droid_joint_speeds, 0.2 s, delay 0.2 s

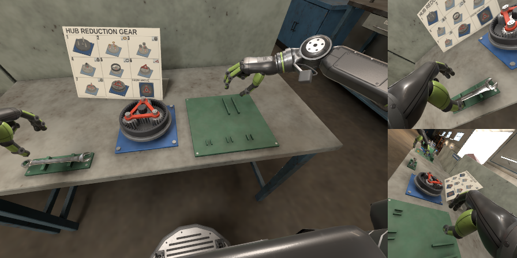R joints 91 66 -88 92 137 -49 -56, 518 -223 164, 17 37 -91, 38 83 41, 45, tips 15 17 125, 24 77 125, 7 77 125, -10 40 66, -21 39 59. L joints 119 92 -108 122 74 -66 34, 420 392 133, 3 0 -100, -100 0 -3, 70, tips 15 -4 124, 24 -89 126, 7 -89 125, -10 -41 66, -21 -39 60. Torso joints 351. Base. Head -9 50. Camera 97 -12 485, 63 -10 -77, -16 -99 0

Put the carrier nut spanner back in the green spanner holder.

done
